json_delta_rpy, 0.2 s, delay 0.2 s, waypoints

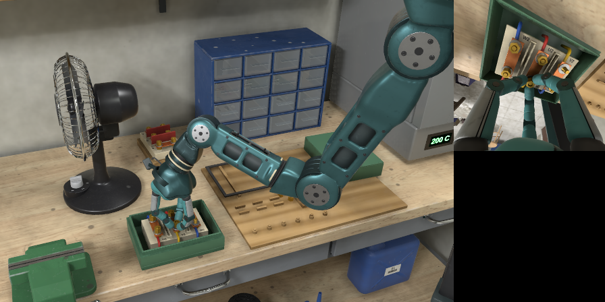R 492 154 76, -1 0 -100, -63 -77 1, 12, tips 0 -12 153, 13 8 151, -13 7 152. Base. Camera -111 836 833, 48 -70 -53, -82 -57 2

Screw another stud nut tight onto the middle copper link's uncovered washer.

{"arm": {"position": {"x": -0.1, "y": -1.0, "z": 1.0}, "rotation": {"roll": 0.2, "pitch": -0.3, "yaw": 29.9}, "grip": 0.15, "thumb": {"thumb_x": 0.0, "thumb_y": -4.7, "thumb_z": -0.1}, "index": {"index_x": 2.3, "index_y": 1.2, "index_z": 0.9}, "middle": {"middle_x": -3.2, "middle_y": 2.0, "middle_z": 0.9}}, "base": {"forward": 0.3, "left": 0.0, "turn_left": 0.0}}
